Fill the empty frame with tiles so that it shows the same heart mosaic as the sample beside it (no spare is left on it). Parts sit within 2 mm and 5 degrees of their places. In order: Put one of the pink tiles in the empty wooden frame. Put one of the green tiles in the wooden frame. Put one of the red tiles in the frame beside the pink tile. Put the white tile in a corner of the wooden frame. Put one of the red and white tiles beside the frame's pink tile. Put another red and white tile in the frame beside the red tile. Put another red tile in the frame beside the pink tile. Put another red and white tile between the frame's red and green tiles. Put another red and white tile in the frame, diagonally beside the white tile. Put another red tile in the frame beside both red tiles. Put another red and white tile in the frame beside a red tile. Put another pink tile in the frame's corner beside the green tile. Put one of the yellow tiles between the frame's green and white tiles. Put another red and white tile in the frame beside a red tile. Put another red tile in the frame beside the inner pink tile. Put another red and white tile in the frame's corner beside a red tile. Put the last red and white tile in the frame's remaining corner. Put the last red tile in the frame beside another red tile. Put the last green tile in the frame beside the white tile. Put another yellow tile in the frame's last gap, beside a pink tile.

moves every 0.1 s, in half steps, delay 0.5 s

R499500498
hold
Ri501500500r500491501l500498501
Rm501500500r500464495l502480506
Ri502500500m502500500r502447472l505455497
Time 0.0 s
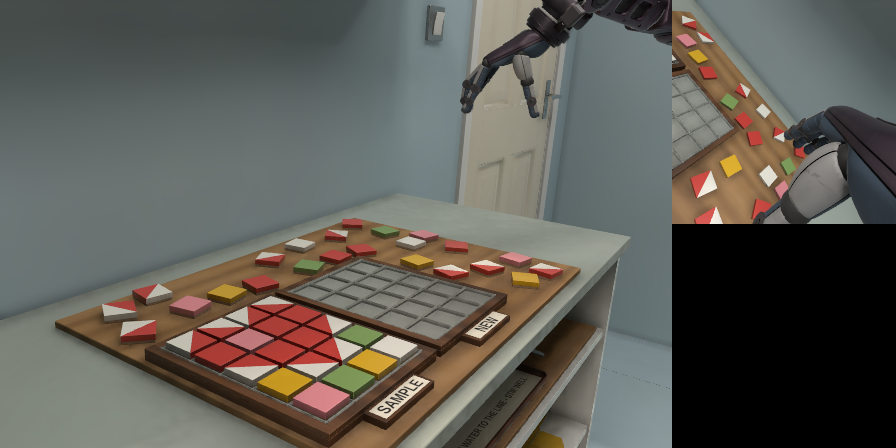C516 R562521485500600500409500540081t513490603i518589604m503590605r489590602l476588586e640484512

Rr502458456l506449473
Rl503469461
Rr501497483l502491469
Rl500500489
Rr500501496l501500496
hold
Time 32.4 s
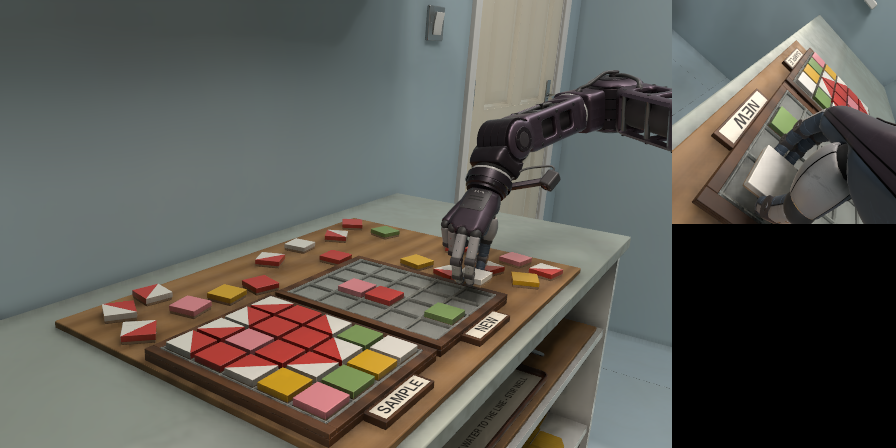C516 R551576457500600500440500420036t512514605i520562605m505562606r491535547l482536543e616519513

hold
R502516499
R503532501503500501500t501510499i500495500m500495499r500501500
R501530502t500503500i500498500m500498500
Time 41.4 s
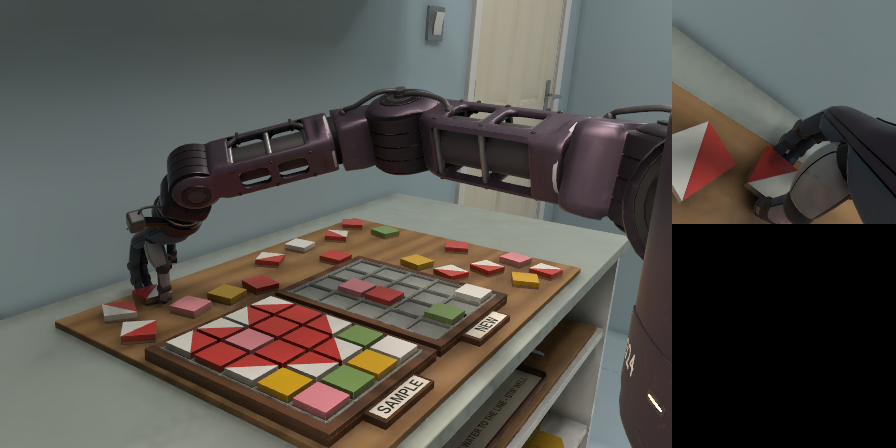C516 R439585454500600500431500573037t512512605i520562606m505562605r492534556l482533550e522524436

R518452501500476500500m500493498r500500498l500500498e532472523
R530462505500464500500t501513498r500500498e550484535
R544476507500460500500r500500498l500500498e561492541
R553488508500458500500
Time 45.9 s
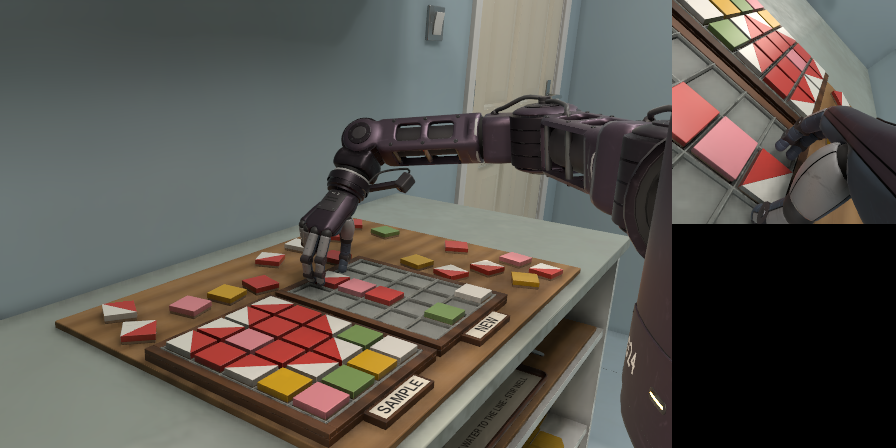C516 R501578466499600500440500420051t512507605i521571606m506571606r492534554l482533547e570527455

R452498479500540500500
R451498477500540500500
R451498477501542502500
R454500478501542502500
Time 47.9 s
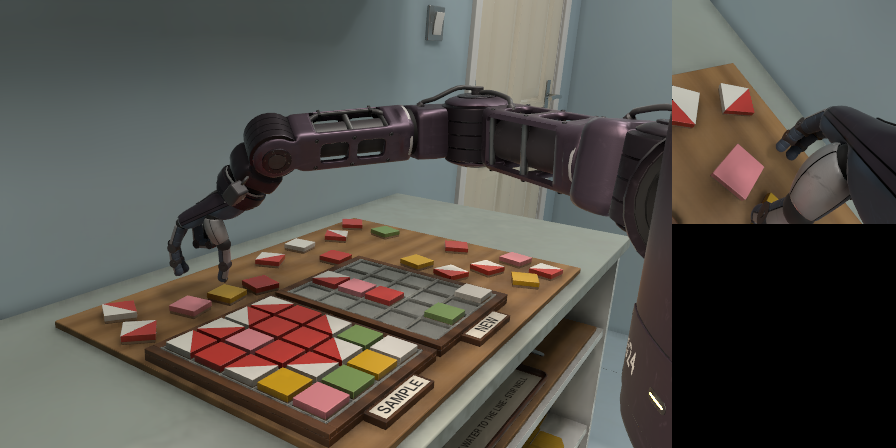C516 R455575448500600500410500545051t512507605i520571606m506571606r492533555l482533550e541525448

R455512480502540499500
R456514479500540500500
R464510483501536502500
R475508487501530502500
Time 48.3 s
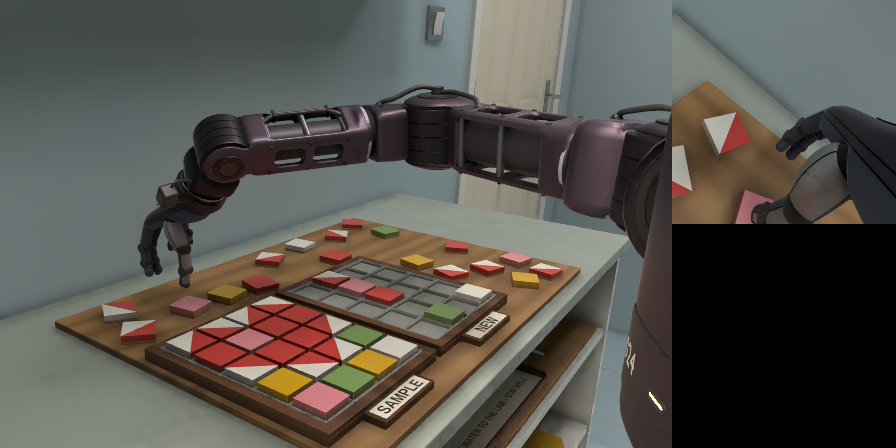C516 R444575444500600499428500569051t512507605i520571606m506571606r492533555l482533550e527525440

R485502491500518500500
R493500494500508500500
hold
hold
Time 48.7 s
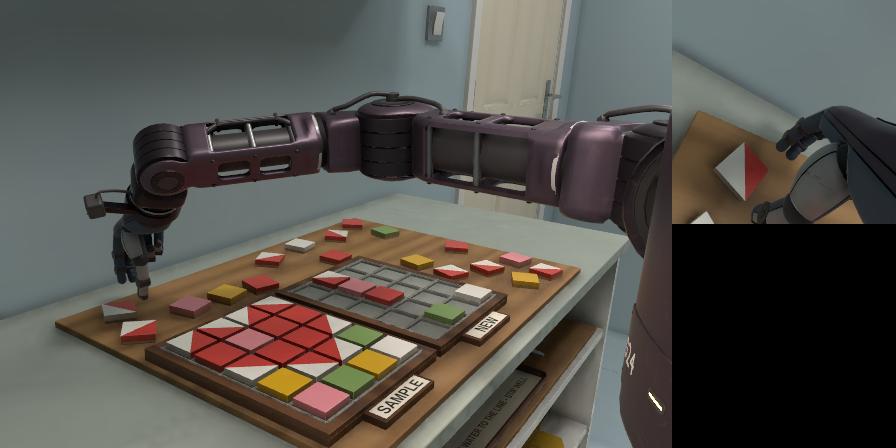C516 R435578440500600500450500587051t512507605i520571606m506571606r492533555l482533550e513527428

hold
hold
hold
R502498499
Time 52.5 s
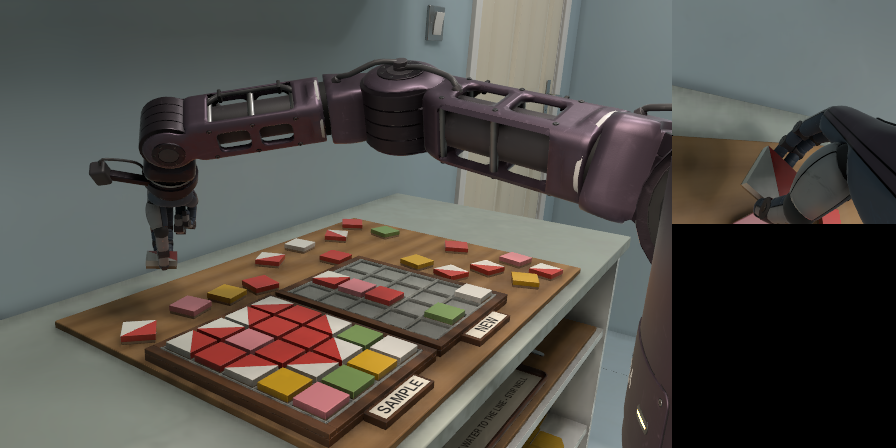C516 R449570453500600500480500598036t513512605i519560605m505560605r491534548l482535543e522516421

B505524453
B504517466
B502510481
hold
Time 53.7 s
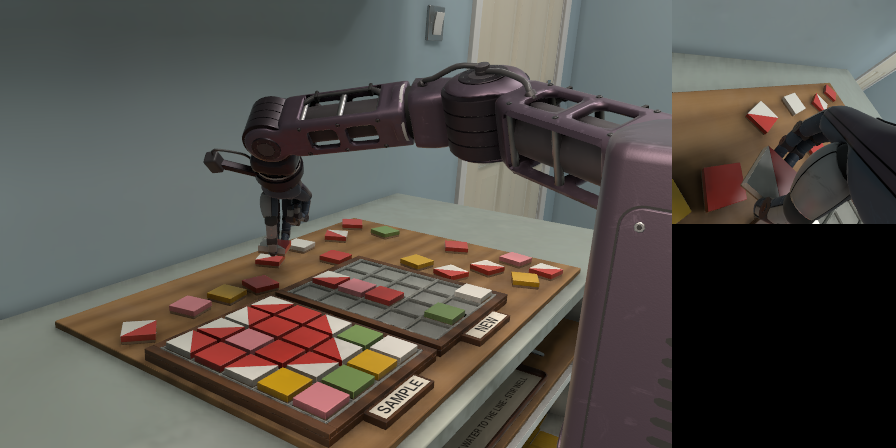C516 R481570467500600500512500599036t513512605i519560605m505560605r492535547l482535543e540516415

R531504476500468500500
R539506470500462500500
R543506464500460500500
R547506463498460501500
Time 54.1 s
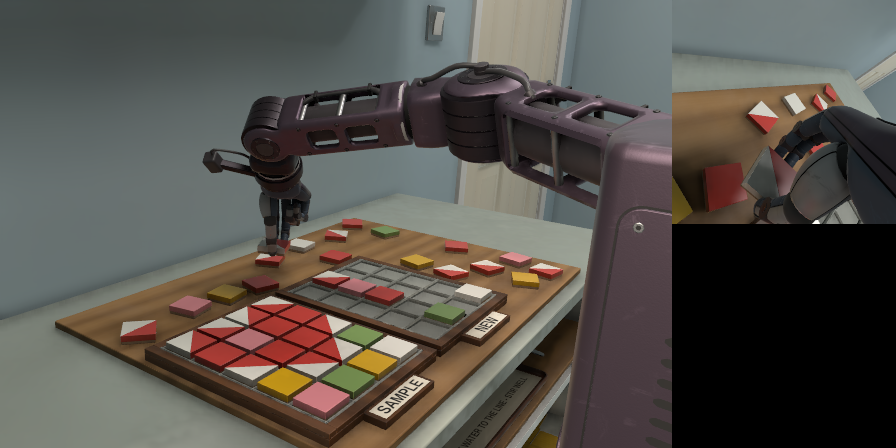C516 R481570467501600500509500600036t513512605i519560605m505560605r492535547l482535543e541516415

R547506463498460501500
R545508463500460500500e582502504
R545508463500460500500e578500499
R546506465500460500500
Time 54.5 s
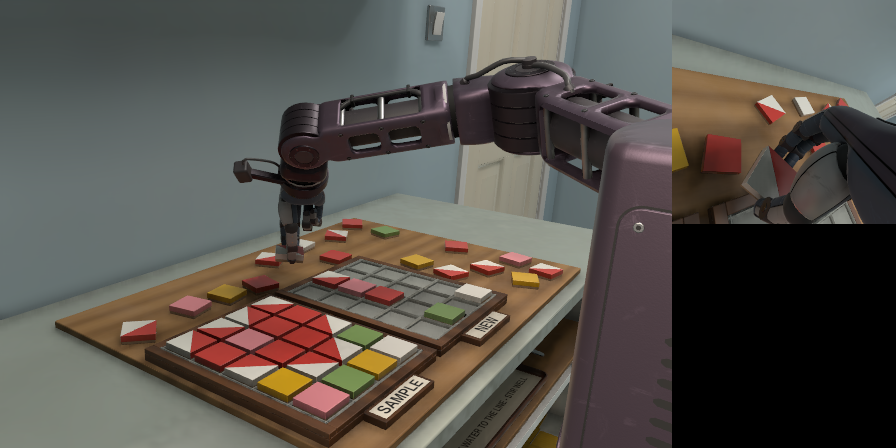C516 R489572461500600501483499599036t513512605i519560605m505560605r492535547l482535543e558514420

R546508465497460499500
R546508465497458499500
R544506466500460500500
R541506468500462500500t499514498m500492497r500501500
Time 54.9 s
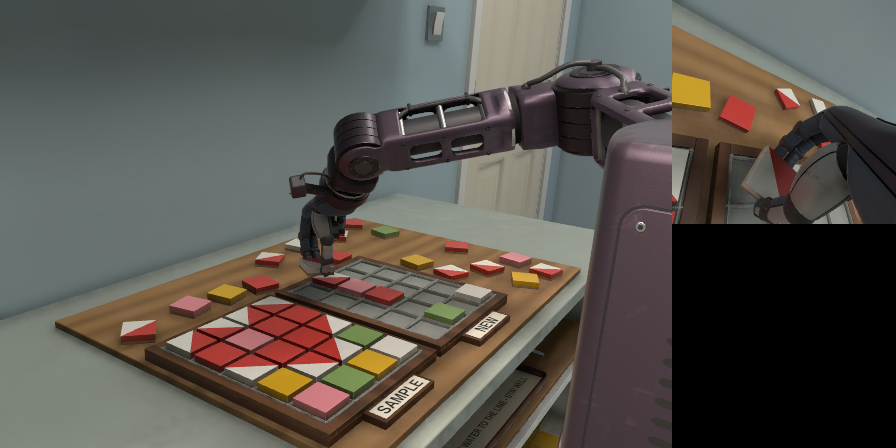C516 R498573454500600501456499590036t513512605i519560605m505560605r492535547l482535543e575515421

R531506476500466500500
R521504482500472500500
R511500489499484498500
hold
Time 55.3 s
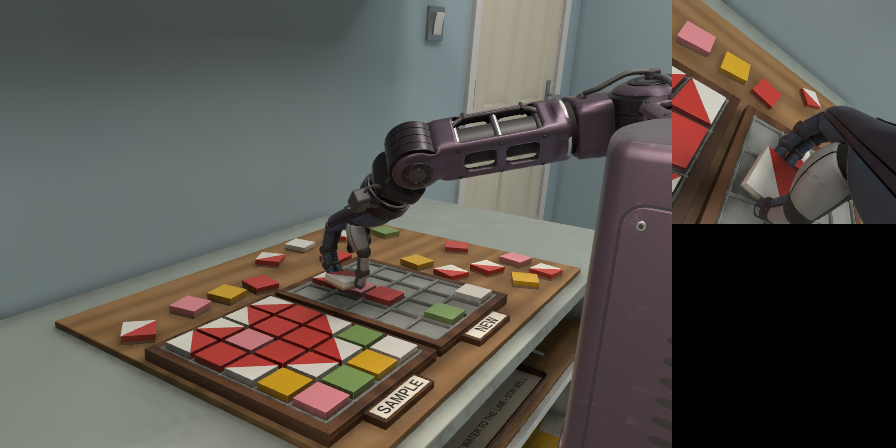C516 R508575447500600501431499573036t513512605i519560605m505560605r492535547l482535543e590517419

hold
Rt501514498i500495499
hold
hold
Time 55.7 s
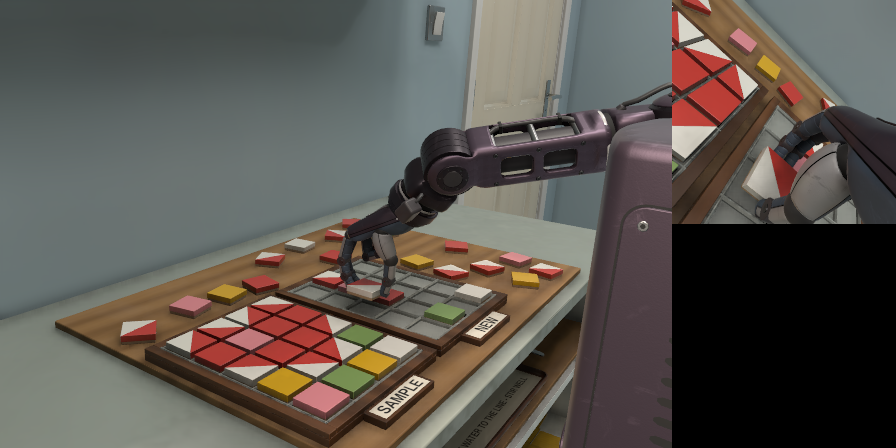C516 R513576444500600501419500558035t511512605i519560605m506560605r492536547l482535543e597519417

hold
R499500498
hold
Rt502514498
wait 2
R497514499
R496528500499500503500t501510499i499496500m500494498
R496526500t500503500i500499500m500498500
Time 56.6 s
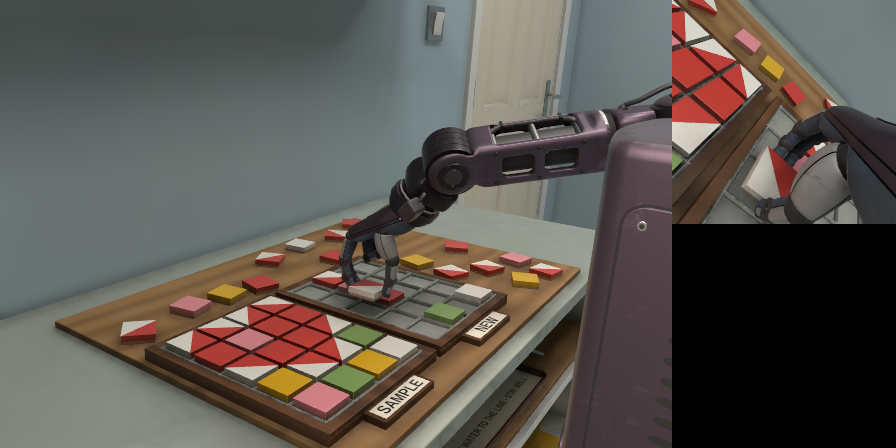C516 R513576444500600500419500558035t512512605i520560605m506560605r492536547l482535543e597519417

R499514498t500499500i500501500m500501500
R501506497t500497500i500503500m500503500
Rt500495500i500505500m500505500
Rt500494500i500509500m500510500r500500501l500499501
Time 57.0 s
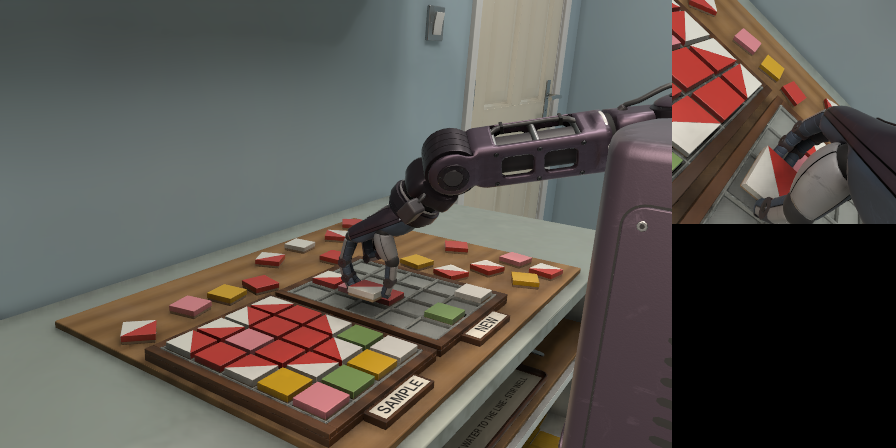C516 R513578444500600500419500558036t513512605i520560605m506560605r492536547l482535543e596520417

Rt500499500m500508500r500498505l500498505
Rr500499504
R499490498l500500502
R499476498r500500502l500500501
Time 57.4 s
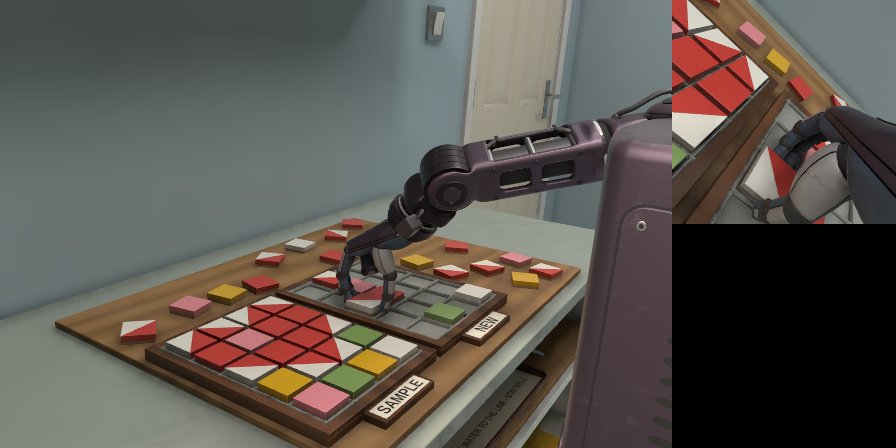C516 R513581444499600500419500558041t513509605i520563606m506562605r492536547l482535543e596521418

R488470503500502500500t500501500l501500501
R472472512500506500500r500500502l501499502e473482507
R449480528499510498500r500500502l500500501e441474514
R425488543502516499500l500500501
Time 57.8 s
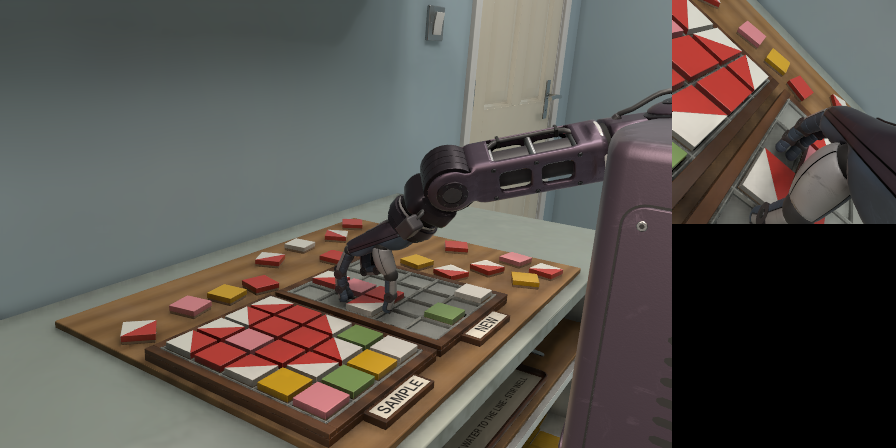C516 R513581444499600500419500558051t513507605i520571606m506571605r492534551l482533547e596521417

R411496551502518499500l500500501
R404498554500520500500r500500501
R404504554500520500500
R407514553503520501500
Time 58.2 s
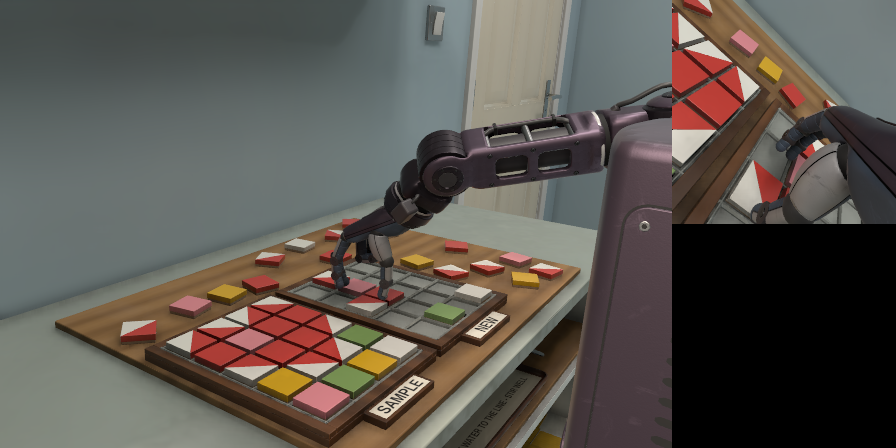C516 R509576446499600499420500560051t513508605i520571606m506571605r492534553l482533549e590517419

R421518545503516501500e395522488
R442516533503512501500e418516485
R465510519501508502500e447512488
Re476508495
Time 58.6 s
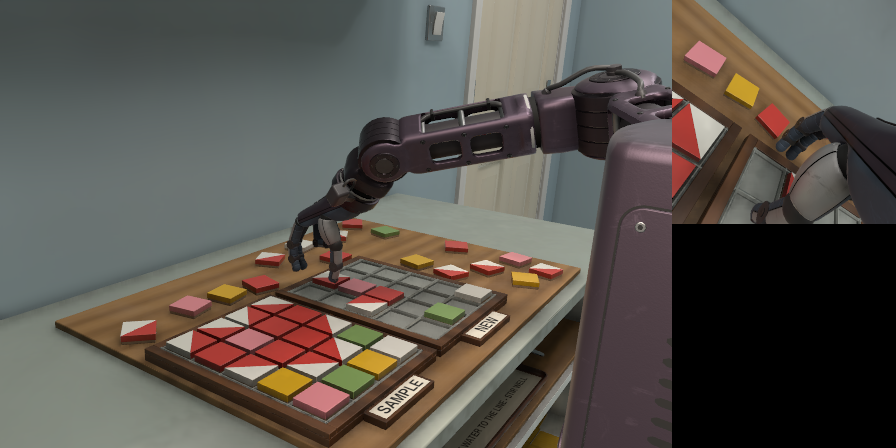C516 R491575457500600499429501570051t513508605i520571606m506571605r492534555l482533550e567516421

R498500501
hold
hold
R502514499502500499500
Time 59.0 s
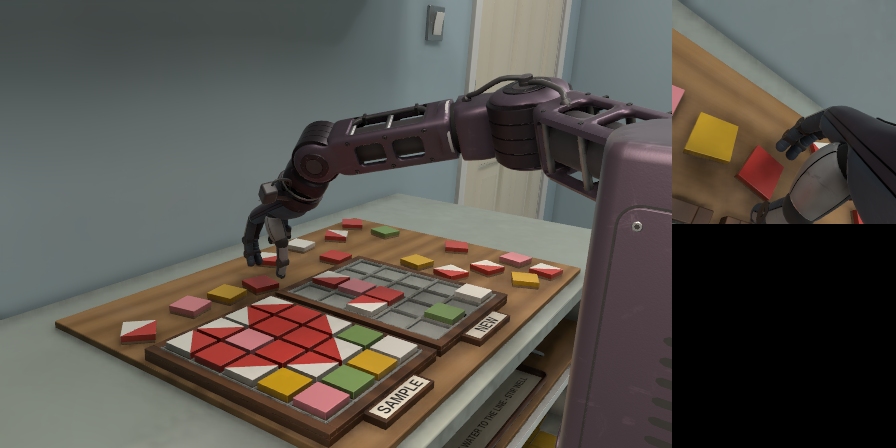C516 R476578466500600499436500577051t513508605i520571606m506571605r492534555l482533550e550520419

R502530499504500498500t500504500i500496500m500495500
R502530499
R501520497t500504500i500496500m500495500
R500510496t500504500i500495500m500495500
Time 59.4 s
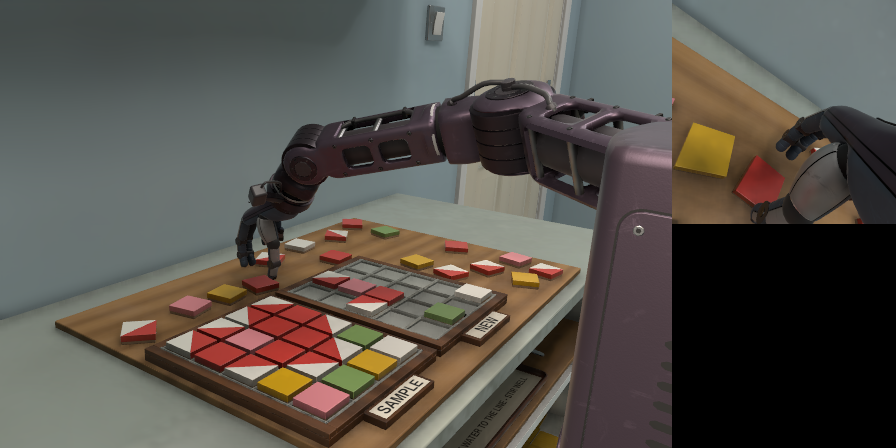C516 R475579466499600499437500578051t513508605i520571606m506571605r492534555l482533550e549520418

Rt500504500i500495500m500495500
Rt500504500i500494500m500495500
R499498498t500499500i500494500m499500500
Rt500504499i500498499m499498499
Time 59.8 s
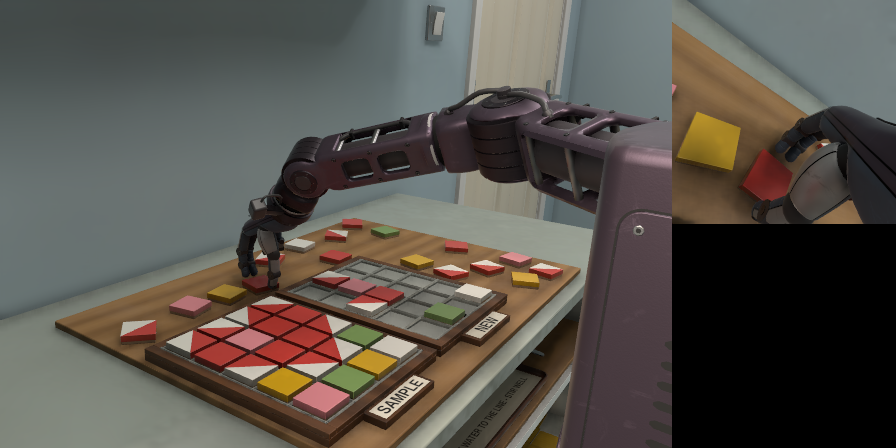C516 R475584467500600501437500578044t513511605i520567606m506567605r492534555l482533550e548523418

Rt500510499i499497499m500496499r500500498l500501498
R501488497t501515497i499496498m500494498l501500498
R501468497t501513498i499495499r500500498l501500498
R510456498500498500500t501513498i500493499m500493498r500500498l501500498
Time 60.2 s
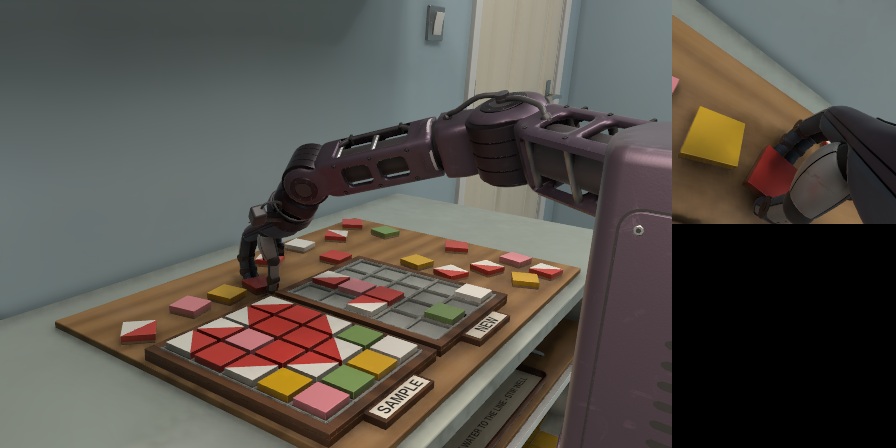C516 R475585467500600501437499578037t513512605i520562606m506562606r492534555l482533550e548523418

R530454498500496500500r500500498
R556462500500490500500r500500498l500500498
R584474503500486500500
R602488504500482500500r500500498l500500498
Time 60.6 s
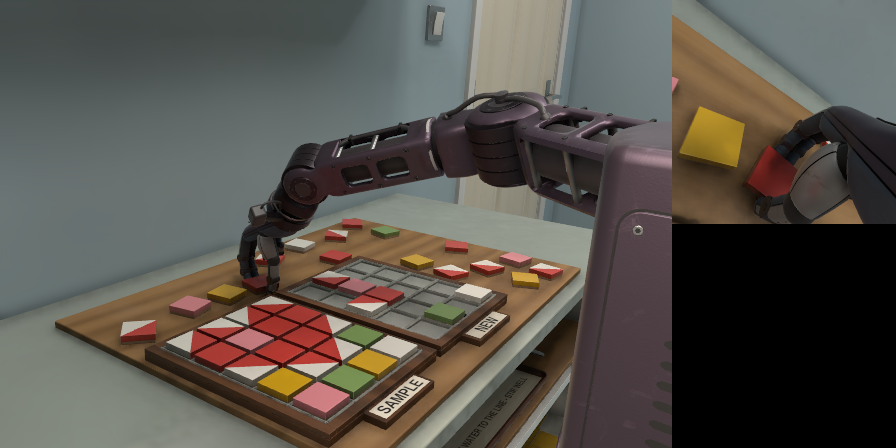C516 R475584467500600501437499578036t513514604i520562605m505562605r492534553l482533548e549522418

R608494504500480500500
R606498503499480498500e601500496
R599502503499482498500r500501498l500501499
R586506503499486498500
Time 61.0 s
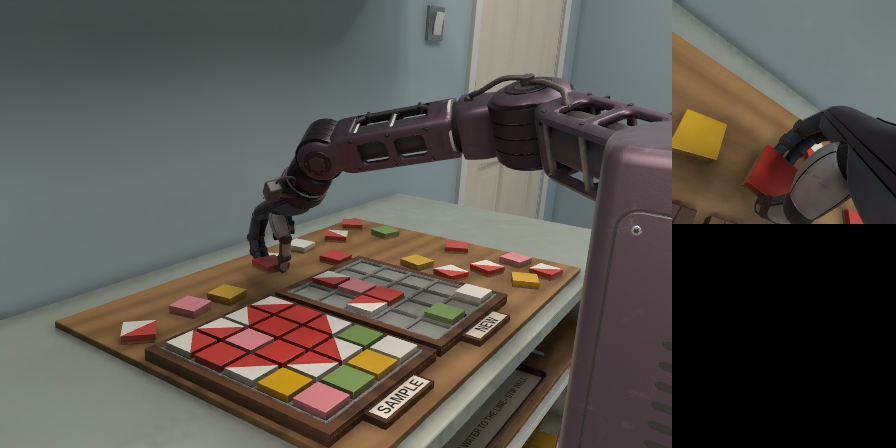C516 R483576467500600501433499574036t513514604i520562605m506562605r492534551l482533546e562518421

R566508502500488500500
R541504500
Rr499501499l500501499
R501498497
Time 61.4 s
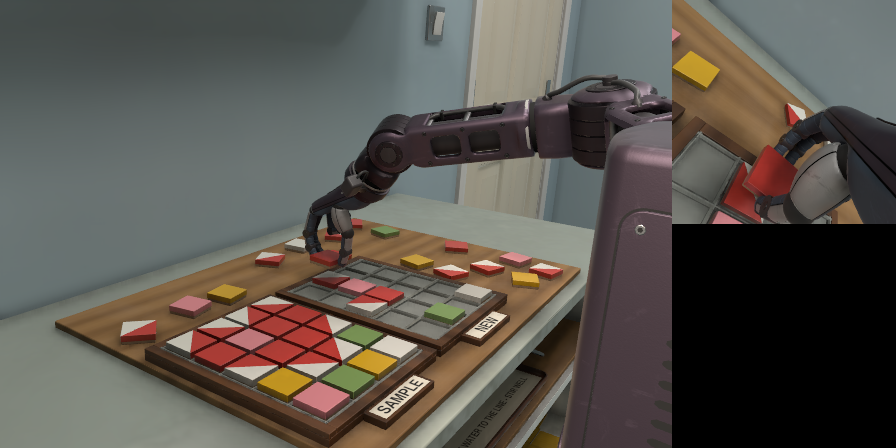C516 R505575469500600501424499565036t513514604i520562605m506562605r492534549l482533545e583518421

hold
hold
R501514497497500499500
R501528497t501510499i499495499m499495499
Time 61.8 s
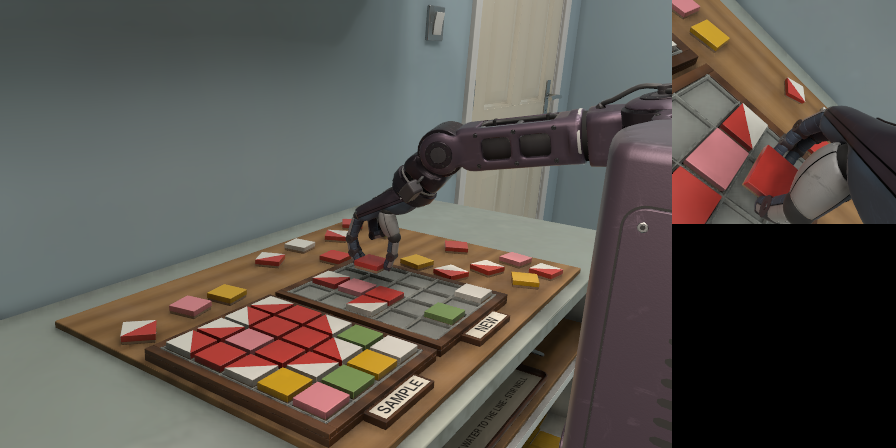C516 R517576469500600501419499559036t513514604i520562605m506562605r492535548l482534544e591520419

R499526498t500503500i500498500m500498500
R499516498t500499500i500501500m500501500
Rt500497500i500503500m500503500
Rt500496500i500505500m500505500
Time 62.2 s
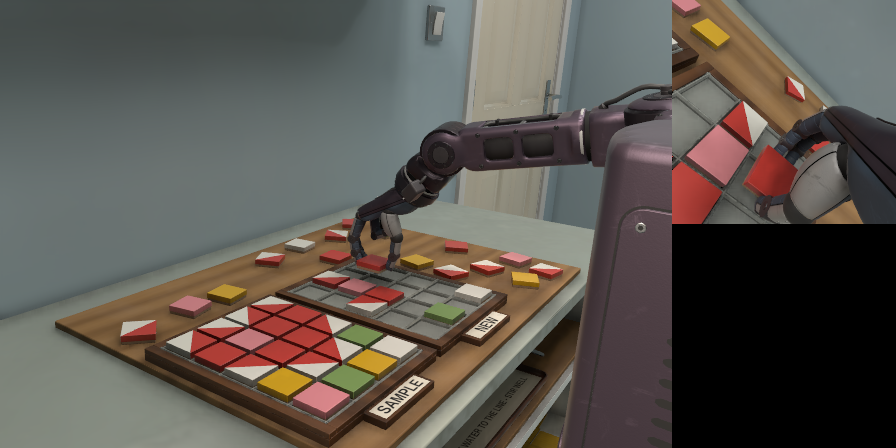C516 R517576469500600501419500559036t513514604i520562605m506562605r491536547l482535543e591521419

Rt500494500i500508500m500508500r500500501l501498502
Rt500497500i500506500m500506500r500498505l500498505
Rm500503500r500499504l500500504
R501490497l500500502
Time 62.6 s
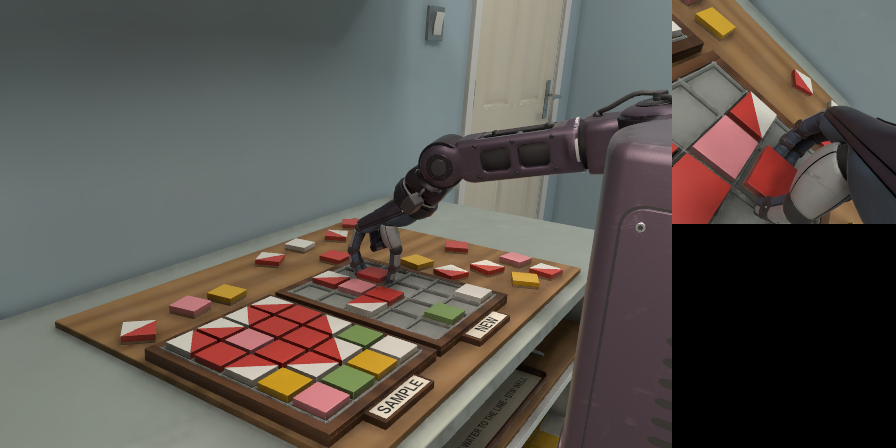C516 R517581469501600500419501559039t513512605i520563605m505563605r491536547l482535543e590522419

R501476497r500500502l500500501
R490468491500502500500t500501500l500500501
R472470481500506500500
R450480469500512500500r500500502l501500501
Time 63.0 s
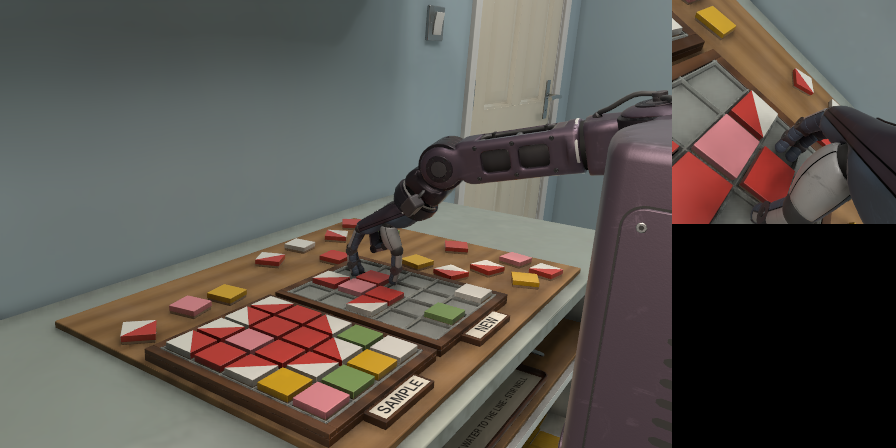C516 R517581469500600500419501559051t513507605i520570605m505571605r491534550l482533546e590522419

R431490455500518500500l501500501
R414496447500522500500e440478508
R408498443500524500500r500500501l500500501
R406498442500526500500
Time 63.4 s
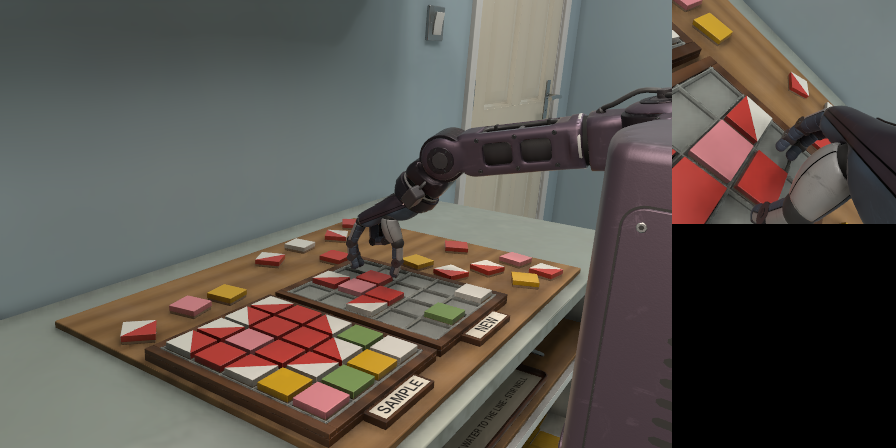C516 R516577468500600500420500560050t513508605i520571605m505571605r491534553l481533548e590520419

R408500442501526502500
R408500442501526502500
R408498442500526500500e401490488
R408498442500526500500e396488479
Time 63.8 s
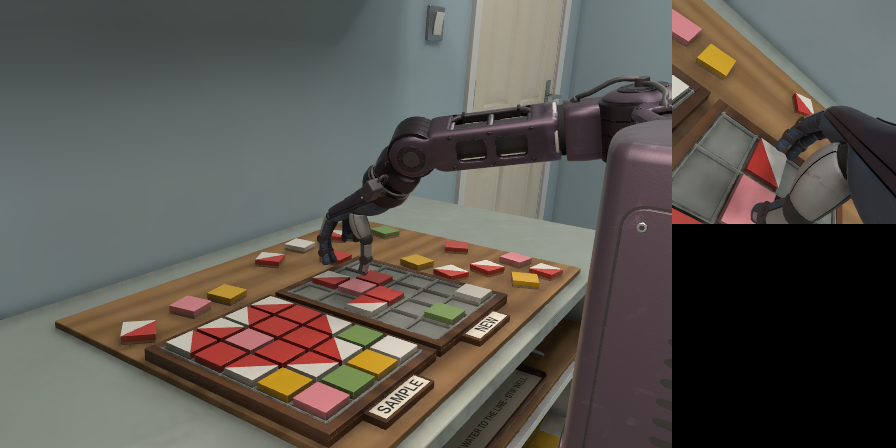C516 R501575460500600499429501570050t513508605i520571605m505571605r491534555l482533549e578516421

R408498442500526500500
R408500442500526500500
R408498442500524500500
R410502443501524502500
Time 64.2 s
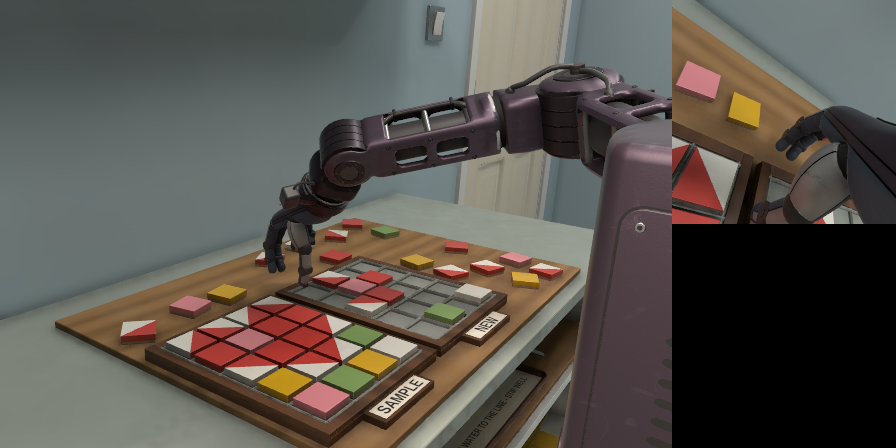C516 R482575448500600500443500582050t513508605i520571605m505571605r491534555l482533550e559515420

R414512445503522501500e400518438
R426518453502520499500e409520434
R446516464500514500500
R468510477500508500500
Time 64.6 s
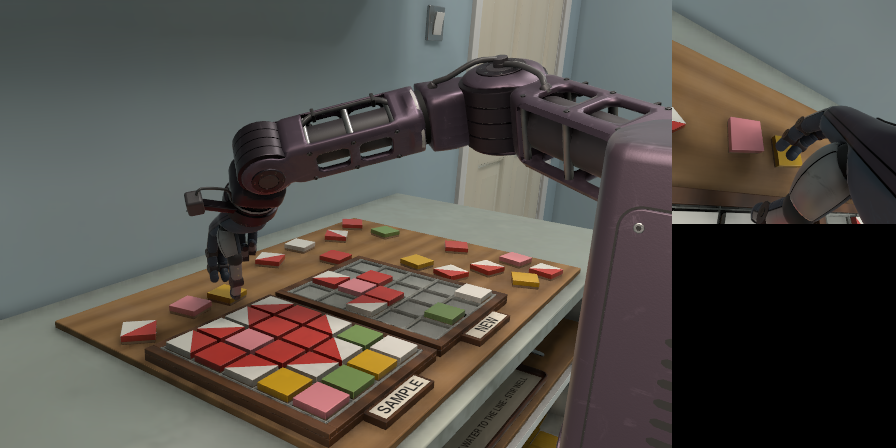C516 R463575436500600499459501591050t513508605i520571605m505571605r491534555l482533550e536515413

R487502490501504502500
hold
hold
hold
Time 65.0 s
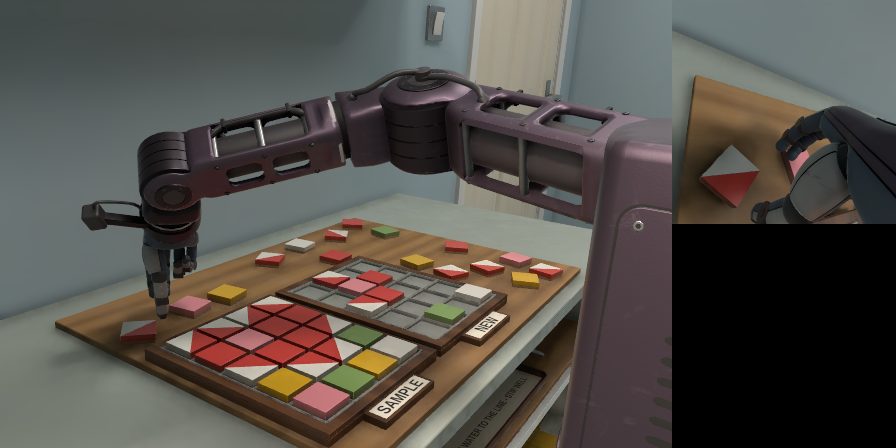C516 R446578426501600499474501596050t513508605i520571605m505571605r491534555l482533550e518519400

R501516497502500499500
R502530499t500504500i500495500m500495500
R501530497
R499520498t500504500i500495500m500495500
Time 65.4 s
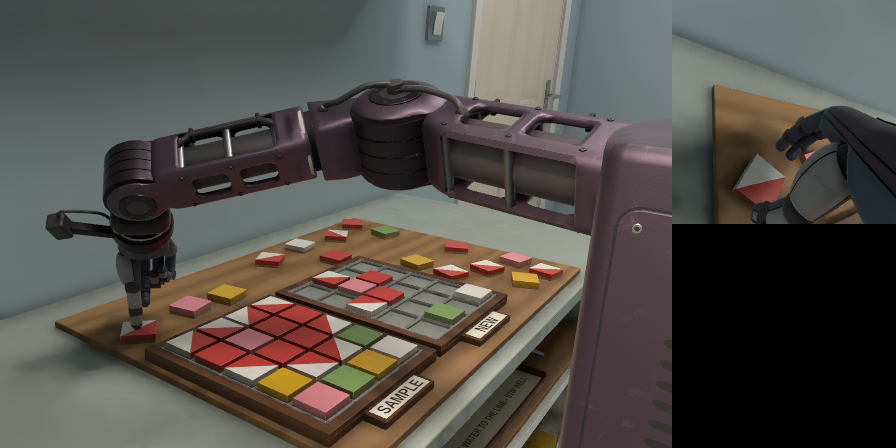C516 R443579424500600499477501597050t513508605i520571605m505571605r491534555l482533550e516520399

R501510497t500504500i500495500m500495500
Rt500504500i500495500m500495500
Rt500504500i500495500m500495500
Rt500502500i499499500m500499500
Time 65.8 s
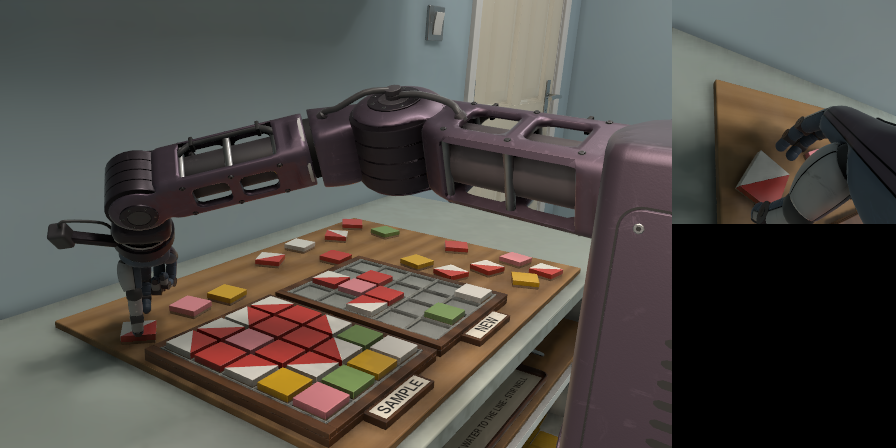C516 R443583425500600500477500597046t513510605i520568605m505568605r491534555l482533550e515523398

Rt500507499i499498499m500498499r500500499
R499482498t501512498i499496499m500496498r500500498l501500498
R499456498t501513498i500494499m500494498
R501434497t501513498i500493499m500493498r500500498
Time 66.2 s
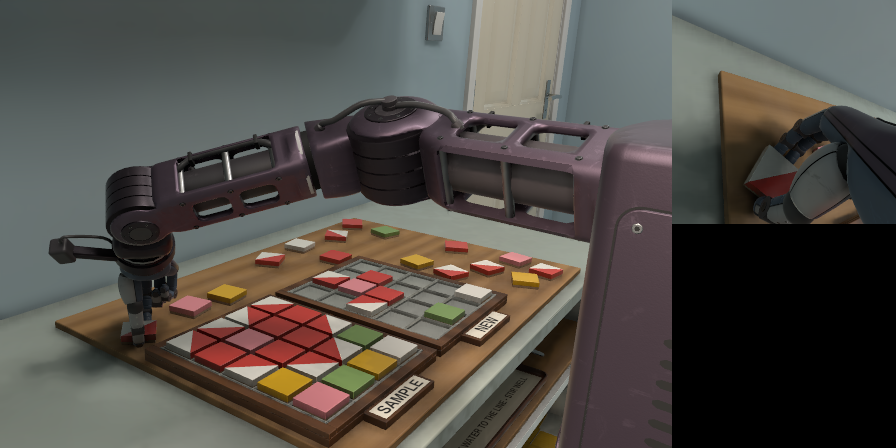C516 R443585425500600500477500597038t513513605i520563606m505563606r491534555l482533550e515524398

R501426497r500500498l501500498e504456500
R501442497i499493499r500500498e503460497
R500470496r500500498l500500498e501480497
Re499494498
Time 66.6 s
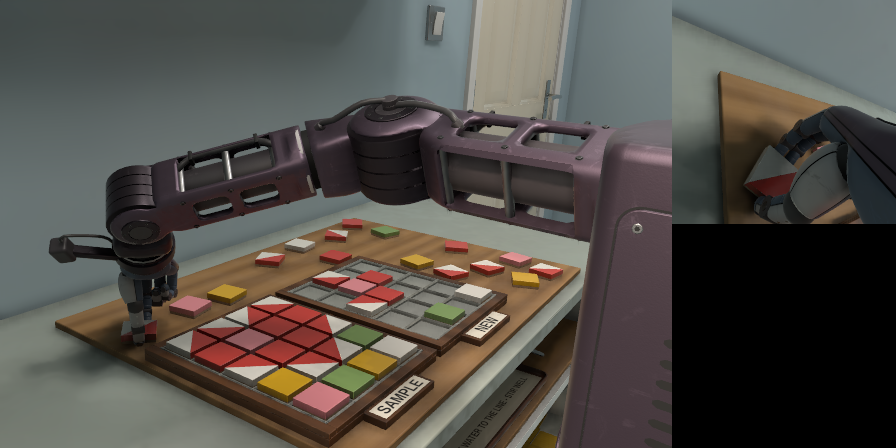C516 R443583425500600500476500597036t513514605i520563605m506563605r491534554l482533549e516522398

Rr500500498l500500498
hold
hold
Rr500501498l500501499 B499494500
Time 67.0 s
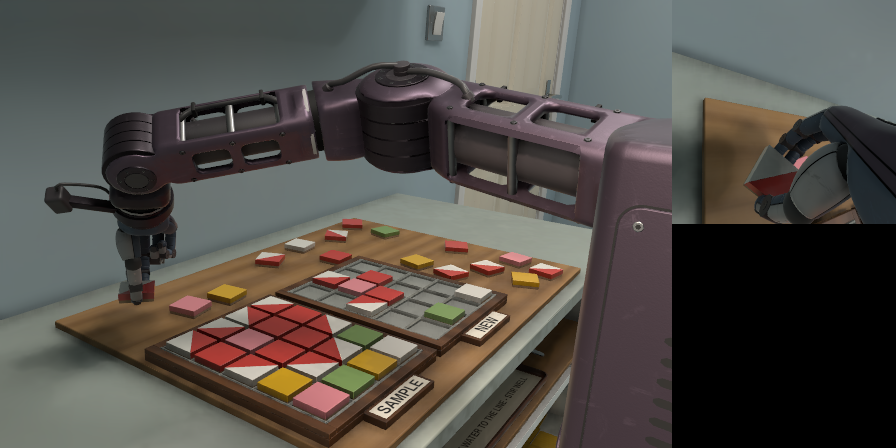C516 R443570425500600500476500597036t513514605i520562605m506562605r492534551l483533546e517515398

B497485500
B495475500
R506498504 B493465500
B492456500
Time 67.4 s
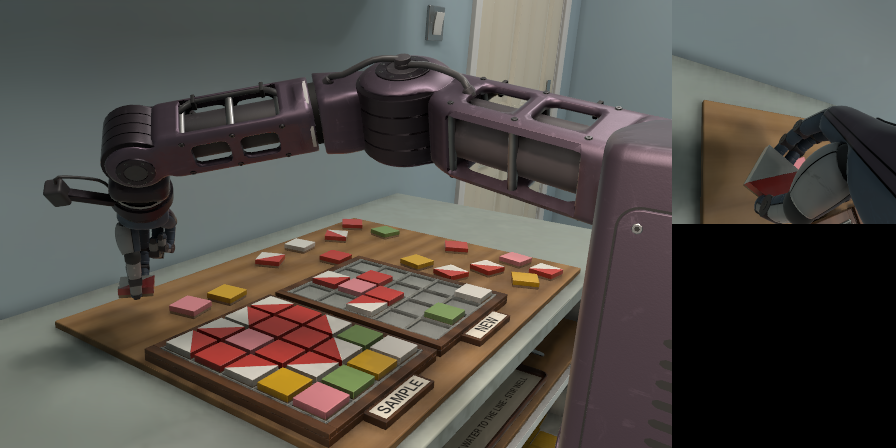C516 R443570424500600500476500597036t513514605i520562605m506562605r492534549l482533544e517515398

B491448500
B490444500
B489440500
B488438500
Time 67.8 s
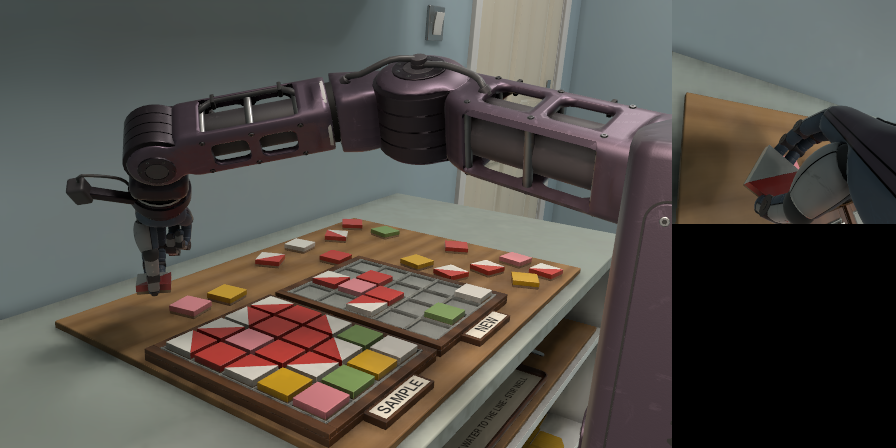C516 R451570430500600500477500597036t513514605i520562605m506562605r492535548l482534544e525515405

B488437501
B488438501
B489441500
B490445500
